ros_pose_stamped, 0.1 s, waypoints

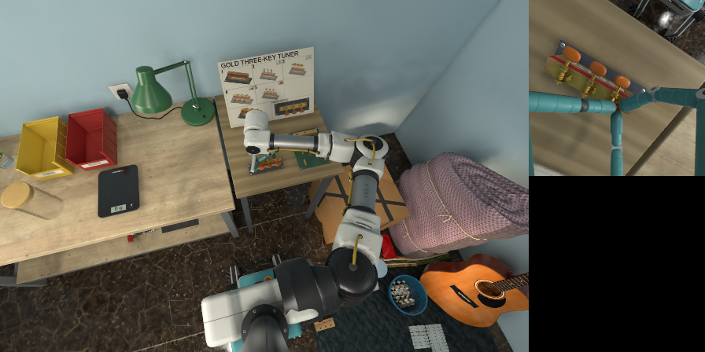R 544 -118 46, 0 0 -100, 0 100 0, 6, tips 0 -8 166, 9 5 167, -8 4 167. Base. Camera 42 -21 1052, 40 -10 -91, -24 -97 0
pose: {position: {x: 0.5444, y: -0.1178, z: 0.0456}, orientation: {x: 0.002, y: -1.000, z: -0.001, w: 0.001}}
gripper: {position: 0.0059}
thumb: {thumb_x: 0.0000, thumb_y: -0.0080, thumb_z: 0.1664}
index: {index_x: 0.0094, index_y: 0.0049, index_z: 0.1672}
middle: {middle_x: -0.0083, middle_y: 0.0045, middle_z: 0.1674}
base: {forward: 0.0000, left: 0.0000, turn_left: 0.000}

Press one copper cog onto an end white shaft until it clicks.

pose: {position: {x: 0.5445, y: -0.1184, z: 0.0435}, orientation: {x: 0.003, y: -1.000, z: -0.002, w: 0.001}}
gripper: {position: 0.0000}
thumb: {thumb_x: 0.0000, thumb_y: 0.0029, thumb_z: 0.1595}
index: {index_x: -0.0027, index_y: -0.0021, index_z: 0.1601}
middle: {middle_x: 0.0057, middle_y: -0.0036, middle_z: 0.1584}
base: {forward: 0.0000, left: 0.0001, turn_left: 0.000}
